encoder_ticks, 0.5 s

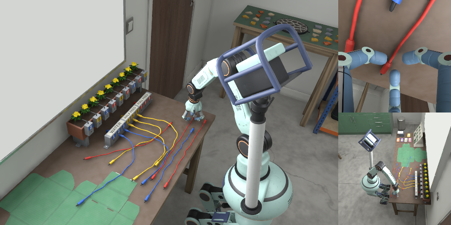R joints 29 18 119 -3 29 -24, 341 -233 17, -1 -13 -99, 100 -3 0, 27, tips 0 -22 133, 19 10 133, -18 11 132. Torso joints 137. Base. Camera -55 1090 1228, 29 -70 -65, -89 -44 8
2376,2248,3406,2017,2383,1775,27,0,-22,133,19,10,133,-18,11,132,137,0,0,2048

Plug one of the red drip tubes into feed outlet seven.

2384,2267,3388,2015,2383,1785,27,0,-22,133,19,10,133,-18,11,133,137,0,0,2048
